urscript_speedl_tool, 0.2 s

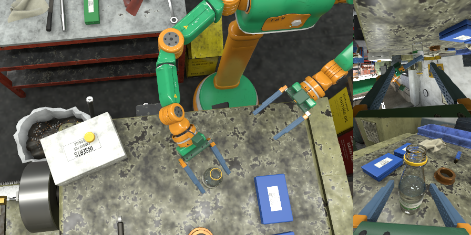R 112 985 101, 53 45 -72, -81 1 -59, 80. L 265 947 256, -75 38 -55, 59 0 -81, 80. Camera 1063, 0 96 28, 100 -1 0

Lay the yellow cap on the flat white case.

speedl(in_tool([0.001, -0.001, -0.155, 0.00, 0.00, 0.00]), a=5) # right
rq_move(0) # right
speedl(in_tool([0.000, 0.000, 0.000, 0.00, 0.00, 0.00]), a=5) # left
rq_move(1) # left
